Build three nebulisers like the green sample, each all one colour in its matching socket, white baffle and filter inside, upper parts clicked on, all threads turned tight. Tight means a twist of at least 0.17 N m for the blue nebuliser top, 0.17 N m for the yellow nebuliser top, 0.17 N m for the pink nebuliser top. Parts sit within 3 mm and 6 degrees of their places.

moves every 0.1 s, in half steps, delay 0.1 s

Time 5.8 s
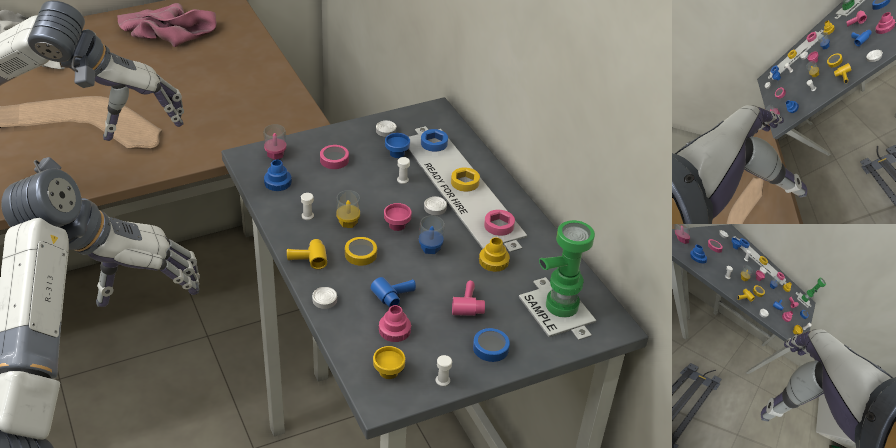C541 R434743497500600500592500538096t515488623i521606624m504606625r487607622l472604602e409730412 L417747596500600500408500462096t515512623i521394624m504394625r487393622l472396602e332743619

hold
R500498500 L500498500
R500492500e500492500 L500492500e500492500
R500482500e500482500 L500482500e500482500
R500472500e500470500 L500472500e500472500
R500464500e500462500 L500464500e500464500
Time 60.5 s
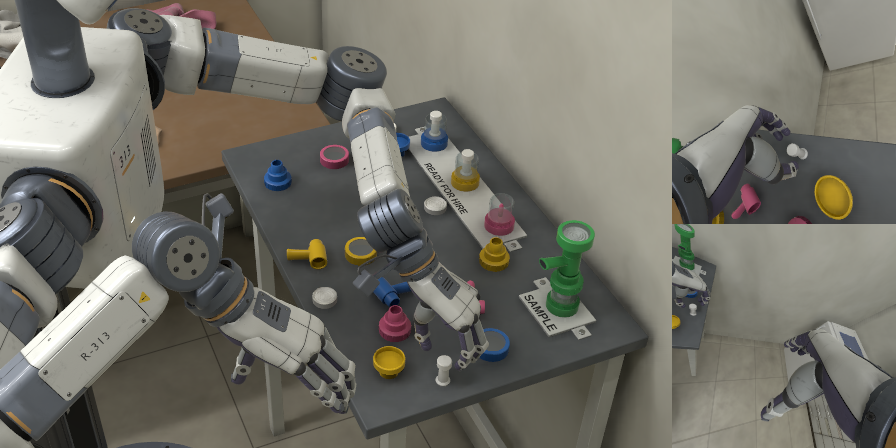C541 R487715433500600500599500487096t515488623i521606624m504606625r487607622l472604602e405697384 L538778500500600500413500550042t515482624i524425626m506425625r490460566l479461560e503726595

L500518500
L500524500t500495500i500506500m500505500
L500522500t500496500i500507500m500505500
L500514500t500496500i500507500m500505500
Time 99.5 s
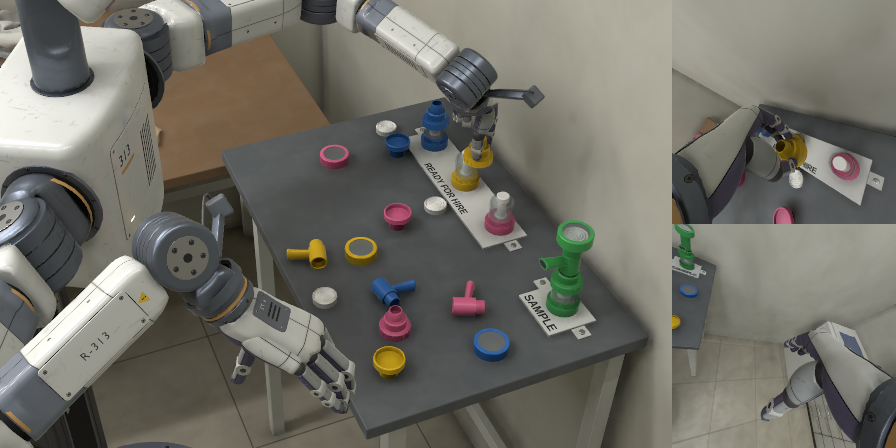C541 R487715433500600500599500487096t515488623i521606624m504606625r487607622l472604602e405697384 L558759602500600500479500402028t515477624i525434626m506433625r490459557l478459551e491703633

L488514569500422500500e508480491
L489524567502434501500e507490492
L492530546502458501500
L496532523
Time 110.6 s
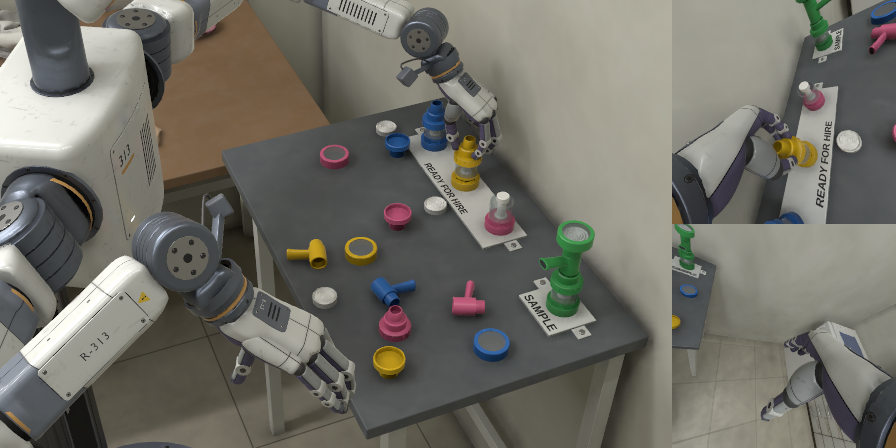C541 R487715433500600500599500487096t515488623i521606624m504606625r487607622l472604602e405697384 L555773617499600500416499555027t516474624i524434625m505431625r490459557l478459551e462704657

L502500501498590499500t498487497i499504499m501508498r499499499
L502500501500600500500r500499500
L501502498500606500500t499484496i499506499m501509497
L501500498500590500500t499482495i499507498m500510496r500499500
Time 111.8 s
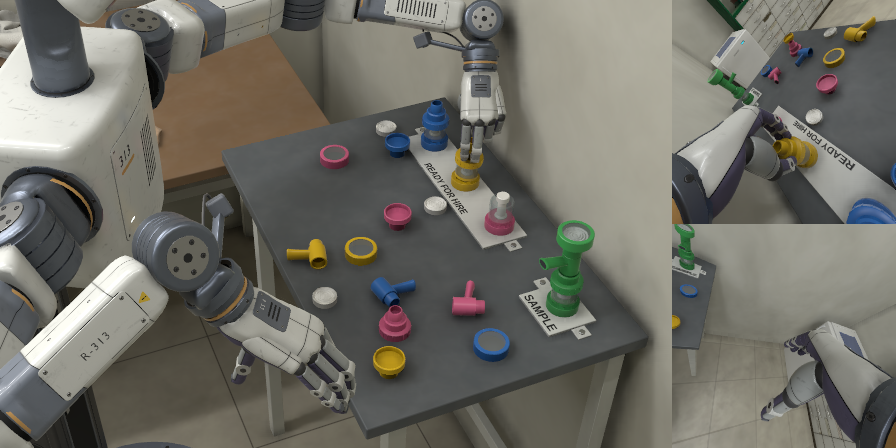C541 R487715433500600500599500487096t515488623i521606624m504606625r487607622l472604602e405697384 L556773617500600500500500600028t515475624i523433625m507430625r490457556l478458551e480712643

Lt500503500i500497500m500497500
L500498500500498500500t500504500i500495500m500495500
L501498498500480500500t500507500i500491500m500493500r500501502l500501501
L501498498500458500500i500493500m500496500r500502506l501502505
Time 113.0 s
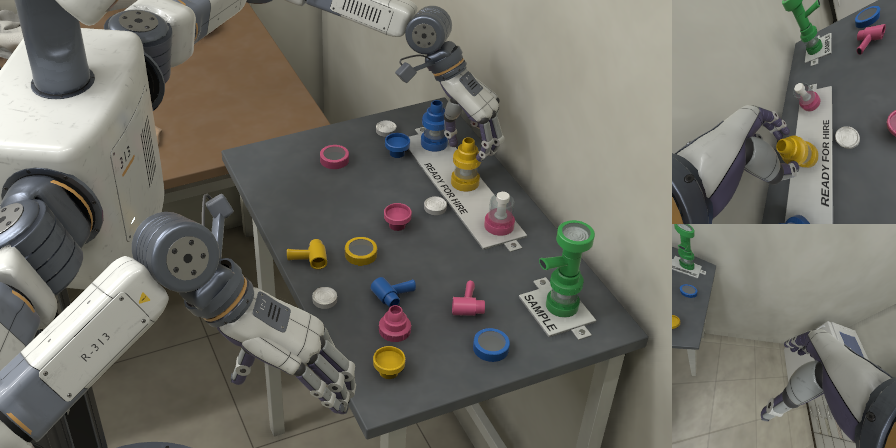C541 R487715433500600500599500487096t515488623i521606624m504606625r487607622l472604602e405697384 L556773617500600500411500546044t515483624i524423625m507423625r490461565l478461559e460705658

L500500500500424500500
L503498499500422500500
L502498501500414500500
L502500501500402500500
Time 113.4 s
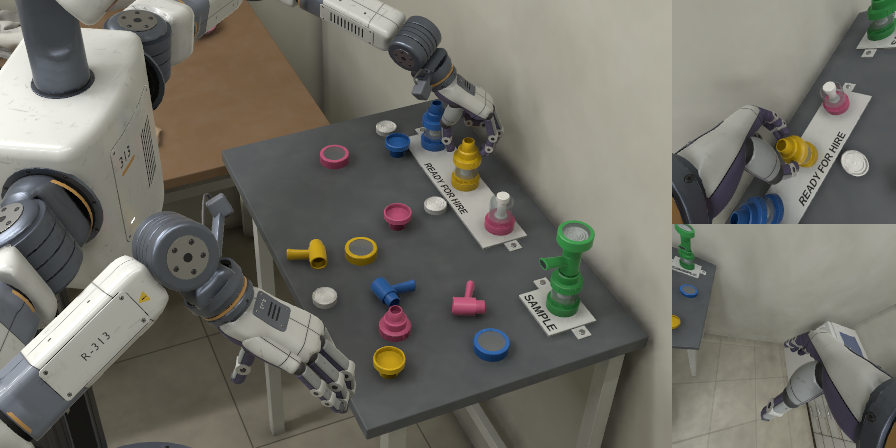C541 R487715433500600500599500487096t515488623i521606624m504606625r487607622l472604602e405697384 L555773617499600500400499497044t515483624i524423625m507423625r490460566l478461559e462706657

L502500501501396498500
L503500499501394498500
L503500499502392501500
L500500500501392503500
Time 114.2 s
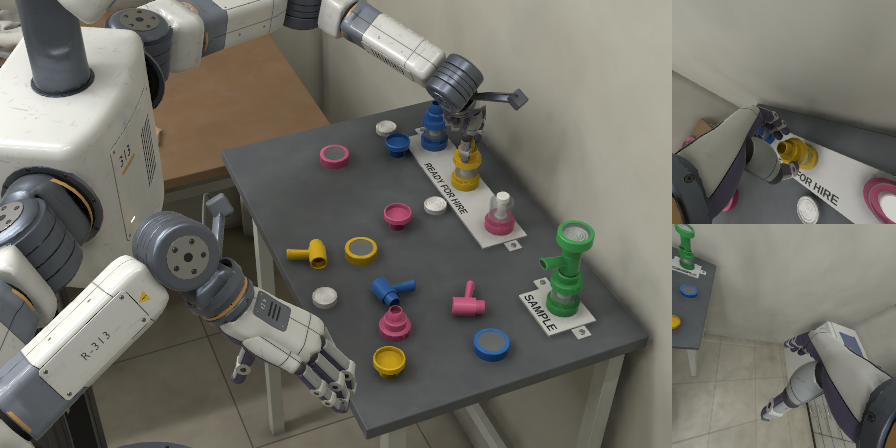C541 R487715433500600500599500487096t515488623i521606624m504606625r487607622l472604602e405697385 L556772617501600500490500401044t515483624i524423625m507423625r490460566l478461559e487712637

L498500499500420500500
L498502499502460501500
hold
hold
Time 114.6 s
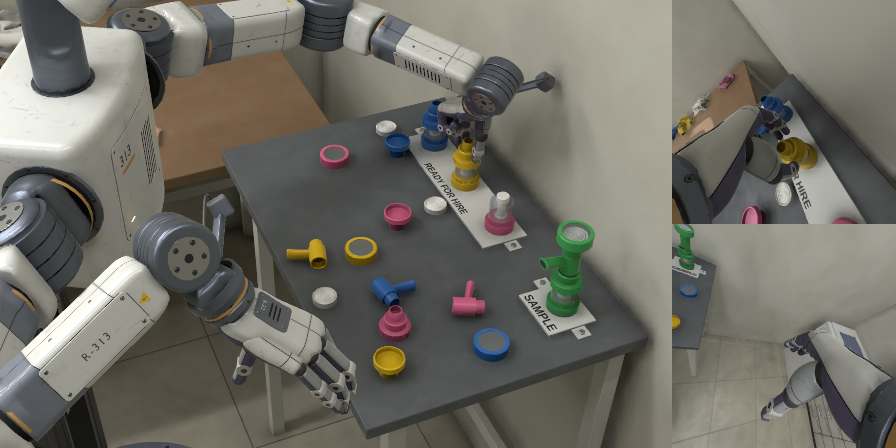C541 R488715433500600500599500487096t515488623i521606624m504606625r487607622l472604602e405697385 L556772617500600500534500406044t515483624i524423625m507423625r490460566l478461559e491715630

hold
L501502498t500495500i500504500m500505500
L501506498
Lt500495500i500504501m500505500
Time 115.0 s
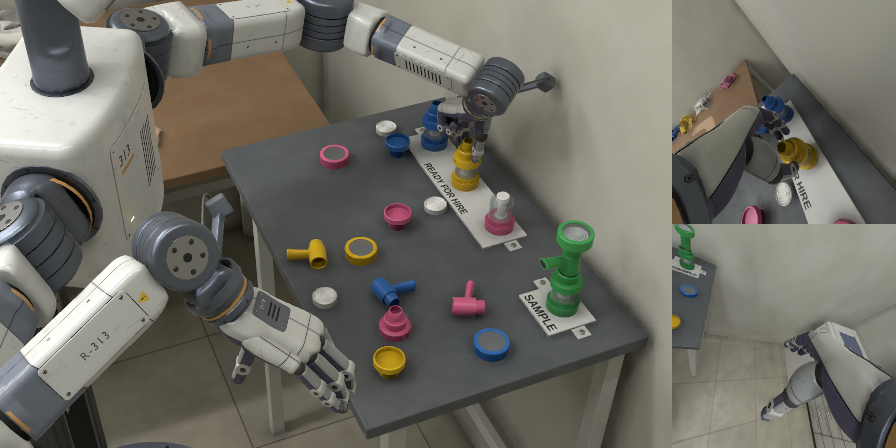C541 R487715433500600500599500487096t515488623i521606624m504606625r487607622l472604602e405697384 L556772617500600501534500406042t515482624i524424625m507424625r490460566l478461559e491715630

Lt500496500i500504501m500505500
Lt500496500i500504500m500505500
L500500500500504500500t500499500i500506500m500502500
L500500500500522500500t500501500i500506500m500500499
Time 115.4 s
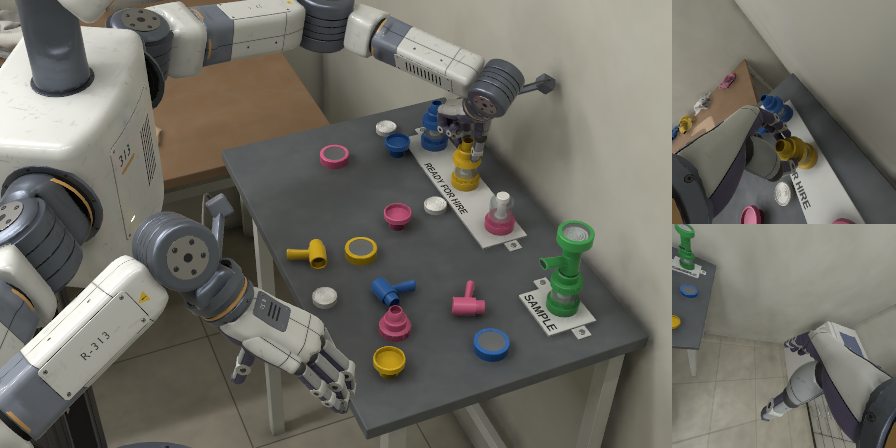C541 R487715433500600500599500487096t515488623i521606624m504606625r487607622l472604602e405697384 L556773617500600501533500406032t515477625i524430626m507430626r490460566l478461559e491715630

L500500500500544500500i500506500e481486529
L499500502497572501500t500491498i500503499m500505499
L500500500497592501500t501476494i499508497m499511497r500500498l501499498
L500500500500604500500t502469490i498512495m499514495r500500497
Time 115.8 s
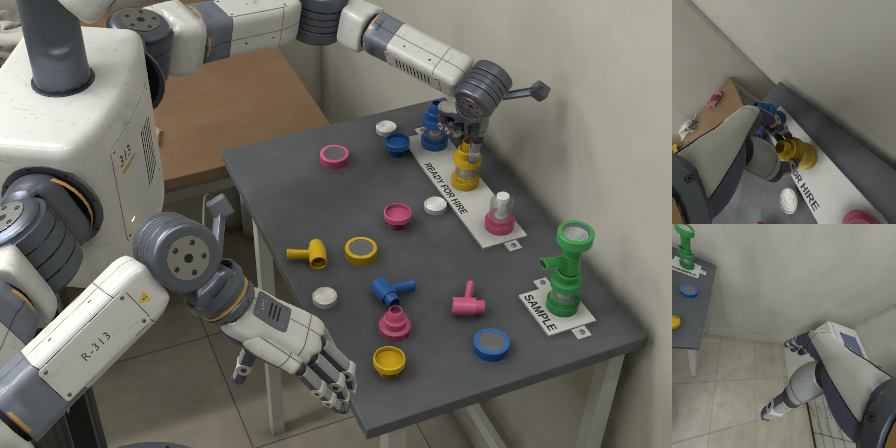C541 R488715433500600500599500487096t515488623i521606624m504606625r487607622l472604602e405697384 L556773617500600500499500400030t516477624i524433626m507432625r490460566l478461559e485712638

L500500500501606498500t502468489i498514495m499515494l501499497e435482564
L497500501500604500500t502466487i498516494m500517493r500500497
L499500502498606499500t502465486i498517494r500500497l500500498
L499500502498606499500m500518493l500500498
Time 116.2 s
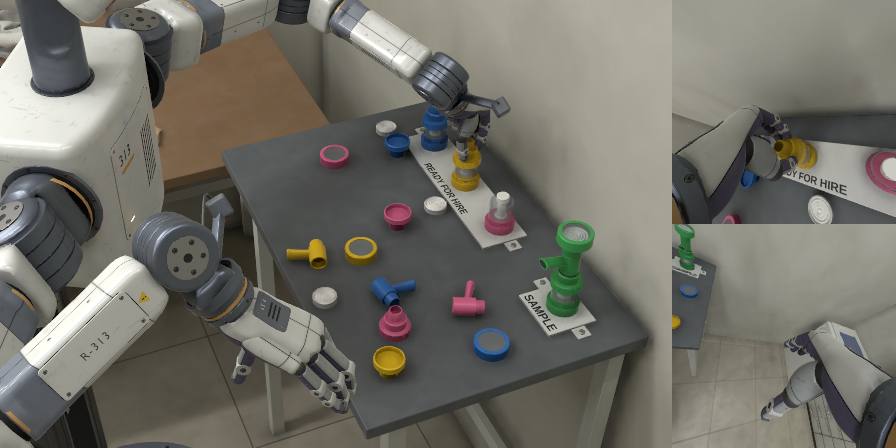C541 R487715433500600500599500487096t515488623i521606624m504606625r487607622l472604602e405697384 L556773617499600500433500425026t516475624i525434625m506432625r490460562l479460556e472709650

L499500502498606499500i497516495r500500497l500500498e437480542
L500500500500600500500
L500498500498594499500r500499497l500499498
L500500500498586499500
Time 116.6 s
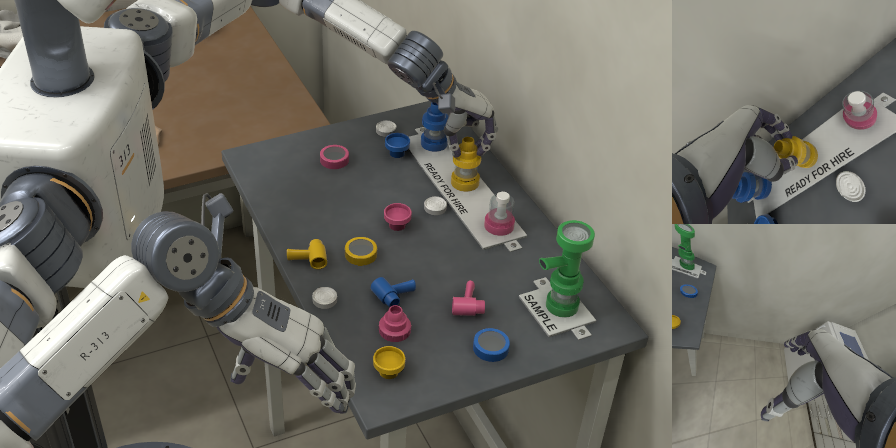C541 R487715433500600500599500487096t515488623i521606624m504606625r487607622l472604602e405697384 L556773617499600501401499486026t516474624i525434625m506432625r490460559l479460554e462706657

L501500503498578499500
L501500503498574499500m499518492r500499498l500499498
L501498503498560499500
L502498501497546501500
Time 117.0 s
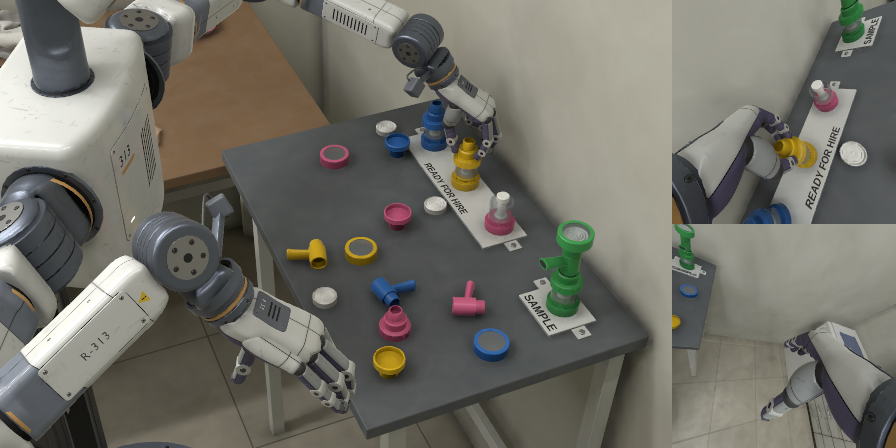C541 R487715433500600500599500487096t515488623i521606624m504606625r487607622l472604602e405697384 L555774617500600501408500539026t516474624i525434625m506432625r490459557l478459552e460706658

L502498501499536502500r499498499
L502498501500534500500
L500500500500534500500
L500500500500532500500t501467487
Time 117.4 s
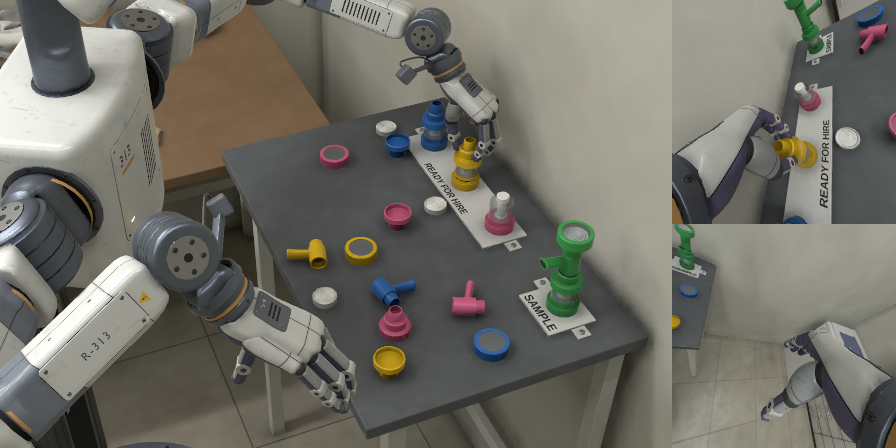C541 R487715433500600500599500487096t515488623i521606624m504606625r487607622l472604602e405697384 L556773617500600500421500561026t517474624i525434625m506432625r490457556l478458551e462708656

L500500500500532500500
L500500500500534500500
L500500500500534500500
L500500500500534500500t498466486e519502488
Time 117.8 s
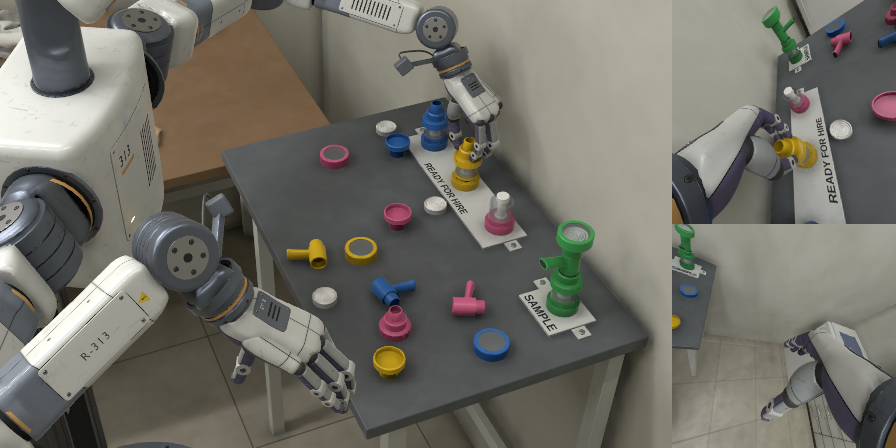C541 R487715433500600500599500487096t515488623i521606624m504606625r487607622l472604602e405697384 L556773617500600500436500577026t518474624i524434625m506432625r490457556l478458551e465709655

L500500500500534500500
L500500500500534500500
L502500501500534500500
L502500501502532501500t496467487
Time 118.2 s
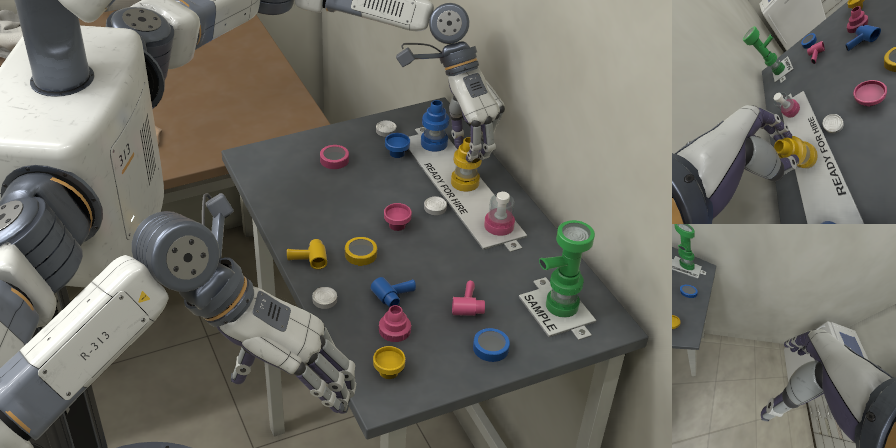C541 R487715433500600500599500487096t515488623i521606624m504606625r487607622l472604602e405697384 L556773617500600500453500588026t519474624i524434625m505433625r490457556l478458551e468710653

L500500500502528501500
L500500500500520500500t493467487
L500500500500514500500
L500500500500512500500
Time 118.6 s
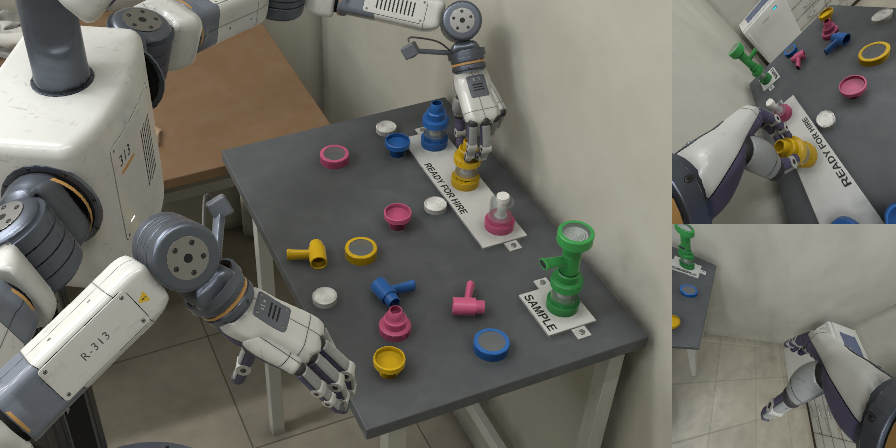C541 R487715433500600500599500487096t515488623i521606624m504606625r487607622l472604602e405697384 L556773617500600500470500595025t520474624i524433625m505433625r490457556l478458551e473711649

L500500500500512500500
L500500500500514500500t491467486
L500500500500514500500
L500500500500514500500
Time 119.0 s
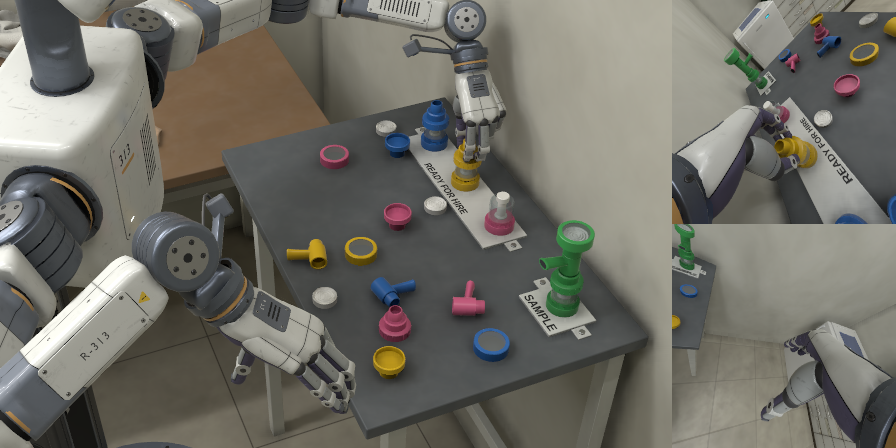C541 R487715433500600500599500487096t515488623i521606624m504606625r487607622l472604602e405697384 L555774617500600500477500597025t520474624i524434625m505433625r490457556l478458551e475712648

L502500501500512500500
L500500500500498500500t490467486m501518492
hold
hold
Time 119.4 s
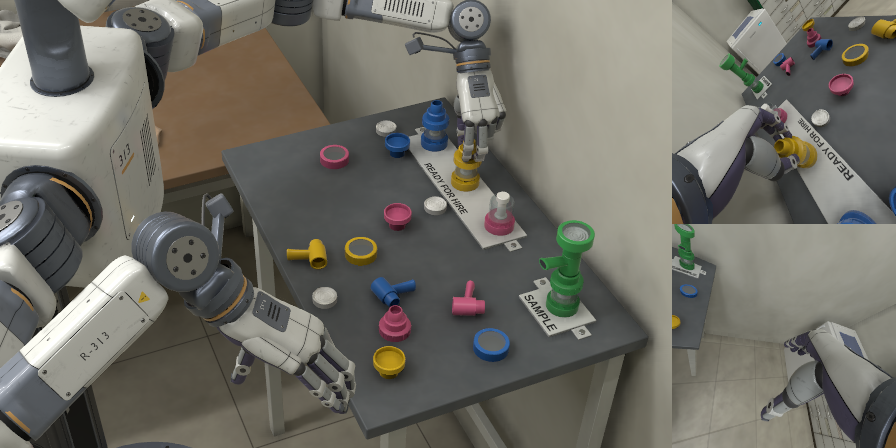C541 R487715433500600500599500487096t515488623i521606624m504606625r487607622l472604602e405697384 L556774617500600500478500598025t520474624i524434625m505433625r490457556l478458551e474712648

Lt489467486
hold
L500500500500498500500t495476492i498513496m500514495
L500502500500472500500t496491498i499504499m500505499
L502502501500446500500t500501500i500499500m500499500
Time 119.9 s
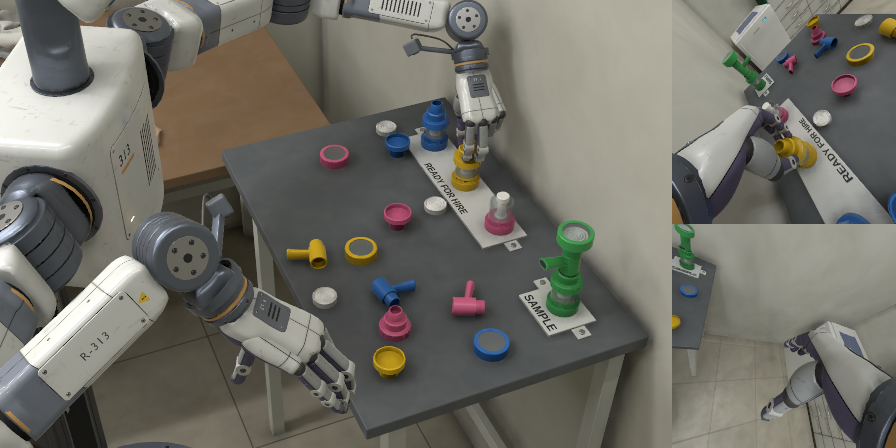C541 R487715433500600500599500487096t515488623i521606624m504606625r487607622l472604602e404697385 L555774617500600500475500597026t519474624i525434625m505433625r490457556l478458551e473712649

L500502500500454500500t500503500i500497500m500497500
L500500500t502504500i500495500m500495500
L501490498t499515500i500484500m500484500r500502504l500502504
L500474500t497513500i499486500m501486500l500501503
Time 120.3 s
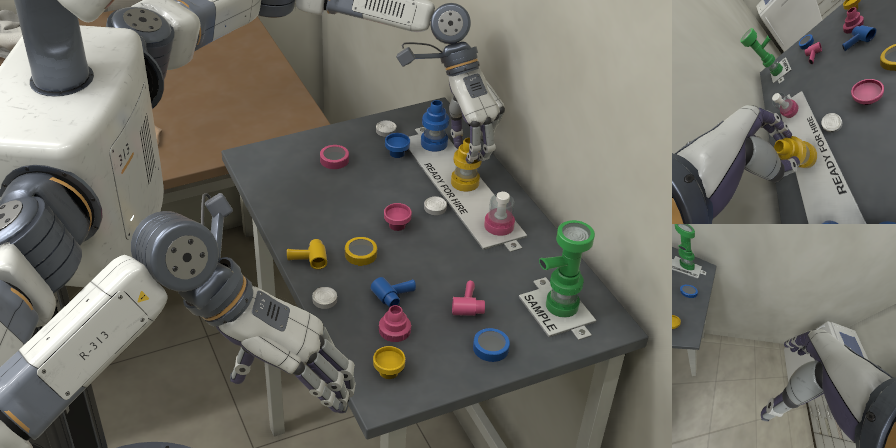C541 R487715433500600500599500487096t515488623i521606624m504606625r487607622l472604602e404697384 L556774617500600500452500588035t519478624i525429625m505428625r490457556l478458551e468711653

L498450496500500500500t497509500i499491500m501492500r500502507l501502506
L494436487500498500500t497502500m501500500r500500504l501500503
L484444459500488500500r500500502l500500503
L473464430500476500500t499499500r500500502l500500502e474476517
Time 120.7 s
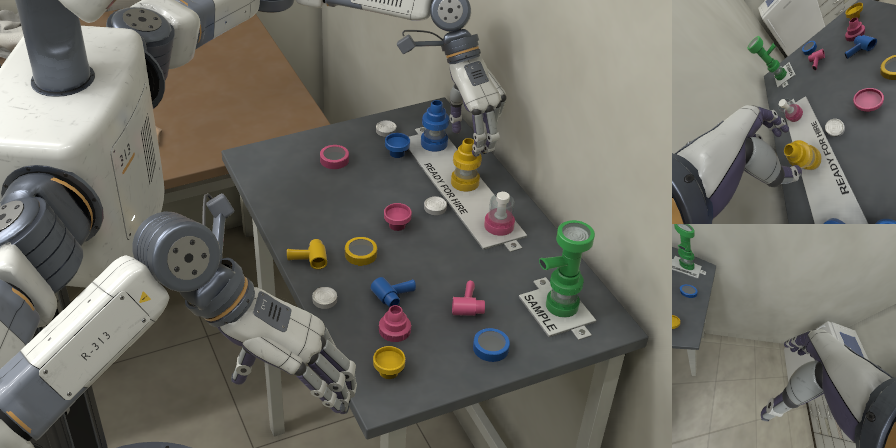C541 R487715433500600500599500487096t515488623i521606624m504606625r487607622l472604602e405697385 L555765616500600500452500588058t516490624i524417625m506417625r490459562l478460556e467708654

L463488407500462500500r500500502
L460500397500450500500r500500502
L458510396499446502500r500500502l501500501
L461510399499446502500
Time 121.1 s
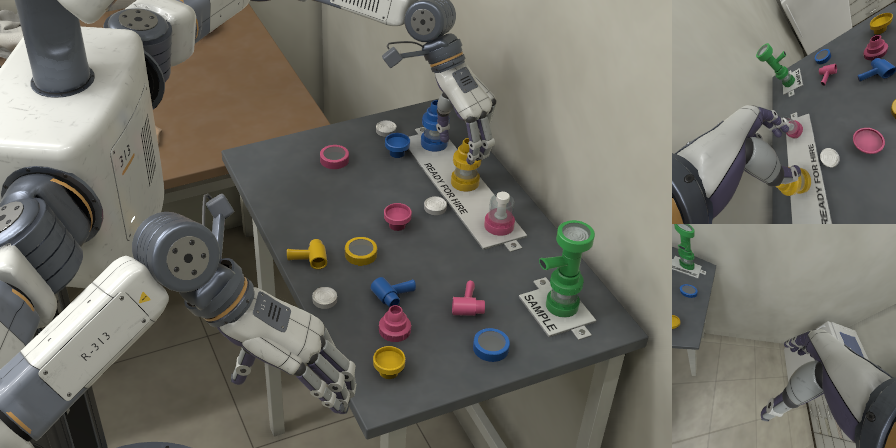C541 R487715433500600500599500487096t515488623i521606624m504606625r487607622l472604602e405697384 L548762597500600501429500571056t515489624i524417625m506418625r490459564l478460558e462705657

L461514399500444500500r500501501
L463512396498442499500r500501501l500501501
L462514393498440499500
L461512395500440500500
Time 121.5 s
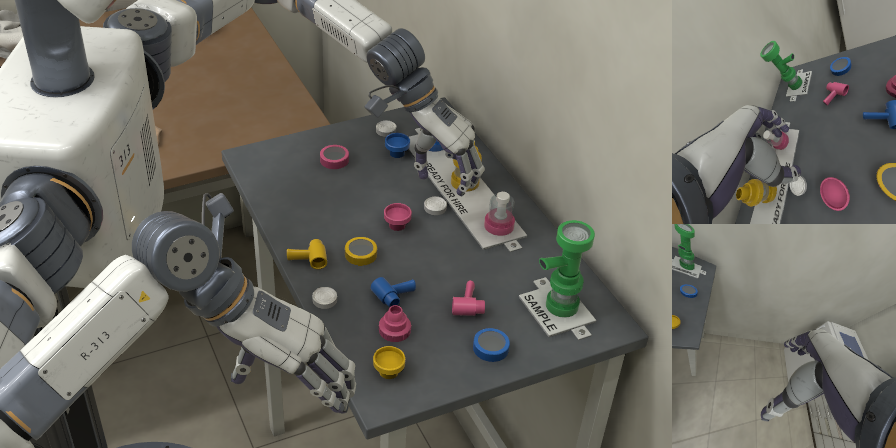C541 R487715433500600500599500487096t515488623i521606624m504606625r487607622l472604602e405697385 L541764580500600501410499544056t515489624i524417625m506418625r490460566l479461559e467706654

L462512393500440500500
L463512396498440499500
L462512393498440499500
L459514394500440500500
